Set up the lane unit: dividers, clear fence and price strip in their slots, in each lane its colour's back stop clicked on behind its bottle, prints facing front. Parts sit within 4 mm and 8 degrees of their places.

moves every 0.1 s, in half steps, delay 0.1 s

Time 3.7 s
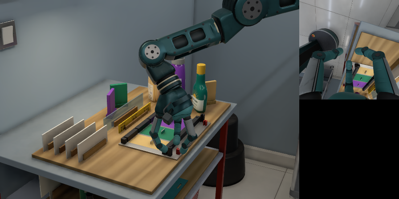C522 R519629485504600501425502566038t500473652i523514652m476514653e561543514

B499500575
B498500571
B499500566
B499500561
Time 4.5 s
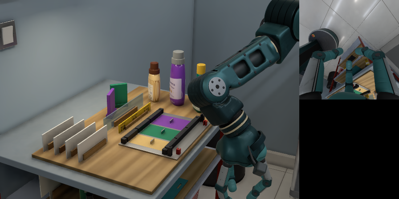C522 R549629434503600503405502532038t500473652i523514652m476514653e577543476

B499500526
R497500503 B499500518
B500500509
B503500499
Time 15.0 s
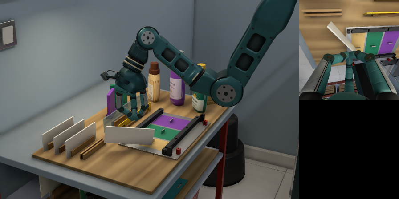C522 R492630537508599510590488543000t500494651i506504650m495503651e558603524

R537512496497542508500t500502501i500500503m502499501
R514506498498518504500
hold
Rt500502499i497498500m503498499
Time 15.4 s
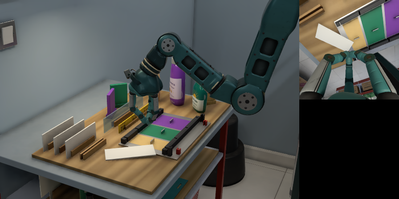C522 R500632536503600506599496512000t500492653i508505653m493504653e570607521

R500500500500500500500t500494499i505503500m495503500
hold
Rt500494499m495503500
R500500500t500493499i505503500m495503500
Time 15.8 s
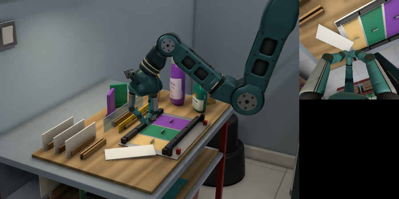C522 R499632536503600506599496512006t500488653i510506653m491505653e570607520

Rt500492500i505503500m495503500
Rt500490500i505503499m495503499
Rt500488501i505503499m495503499
Rt500488501i506504500m495503499
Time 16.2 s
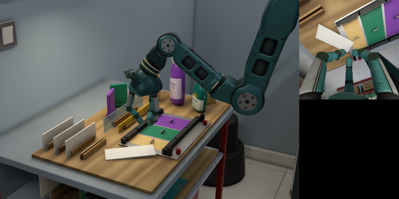C522 R499632536503600506599496512021t500479652i516509653m485509653e570607520

Rt500487501i508504501m494504500
Rt500486501i508505501m493504501
Rt500486500i508505501m492505501
Rt500487500i508505501m492505501
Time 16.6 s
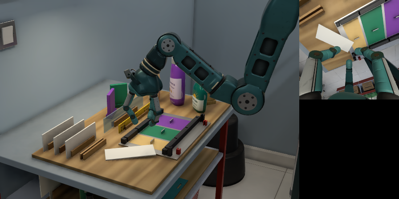C522 R500632536503600506599496512043t500463653i524514653m479512653e570607521

Rt500488499i508505500m492505500
Ri507504499m493504499
Rt500495499i508505500m492505500
Ri509505500m491505500
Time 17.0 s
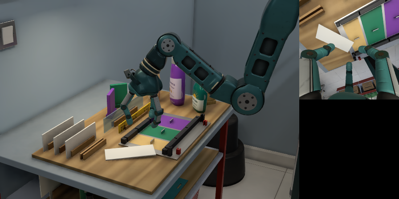C522 R499632536503600506599496512067t500448653i533519653m469518653e570607521

Ri510506500m490506500
Ri509505499m491505500
Rm491505499
hold
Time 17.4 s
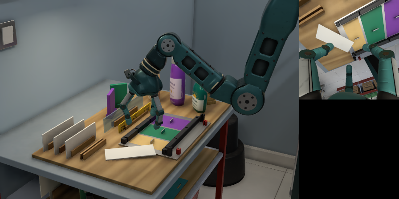C522 R499632536503600506599496512084t500446652i543525653m459524653e570607521

hold
hold
hold
R497502500507488499500
